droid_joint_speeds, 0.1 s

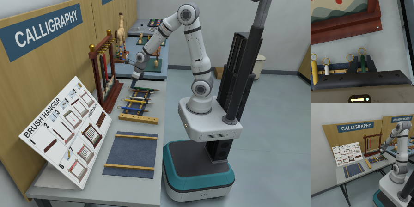R joints 32 14 128 12 20 -22, 461 -229 38, 31 -11 -94, -34 -94 0, 26. Torso joints 328. Base. Camera 507 957 687, -14 -82 -56, -99 16 2

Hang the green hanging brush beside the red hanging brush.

[0.03, 0.05, 0.06, 0.11, -0.10, -0.14, 0.76, 0.000, 0.000, 0.000, 0.00]
